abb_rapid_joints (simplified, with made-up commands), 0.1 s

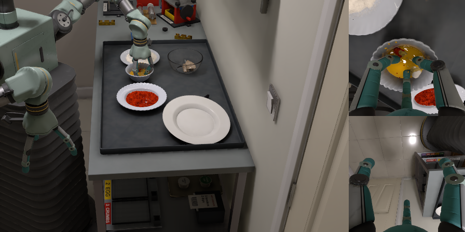R joints 108 60 -87 112 -122 131 97, 418 -318 230, 0 0 -100, 0 100 0, 142, tips 0 -82 147, 71 41 147, -71 41 147. L joints 39 103 -59 126 -117 80 36, 263 487 35, 0 0 -100, 85 52 0, 31, tips 0 22 148, 21 -14 148, -20 -12 148. Torso joints 381. Base. Camera 1189 -1068 1108, -35 73 -59, 89 45 3
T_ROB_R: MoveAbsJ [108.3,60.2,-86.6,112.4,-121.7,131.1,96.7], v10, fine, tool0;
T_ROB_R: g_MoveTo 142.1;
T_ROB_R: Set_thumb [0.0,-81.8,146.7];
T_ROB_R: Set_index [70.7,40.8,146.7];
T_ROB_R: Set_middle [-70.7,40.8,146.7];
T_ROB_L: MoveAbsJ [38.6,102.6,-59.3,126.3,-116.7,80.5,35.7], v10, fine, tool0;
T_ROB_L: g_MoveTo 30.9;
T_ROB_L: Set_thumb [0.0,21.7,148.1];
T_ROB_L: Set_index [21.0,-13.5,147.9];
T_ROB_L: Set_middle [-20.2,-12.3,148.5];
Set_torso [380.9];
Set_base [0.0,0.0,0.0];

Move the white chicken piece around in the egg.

T_ROB_R: MoveAbsJ [108.2,60.1,-86.6,112.3,-121.7,131.2,96.7], v10, fine, tool0;
T_ROB_L: MoveAbsJ [38.3,102.1,-59.9,125.9,-117.1,79.7,36.1], v30, fine, tool0;
T_ROB_L: g_MoveTo 15.0;
T_ROB_L: Set_thumb [0.0,15.0,145.0];
T_ROB_L: Set_index [13.7,-8.0,144.8];
T_ROB_L: Set_middle [-11.9,-6.9,144.3];
Set_base [0.0,0.1,0.0];
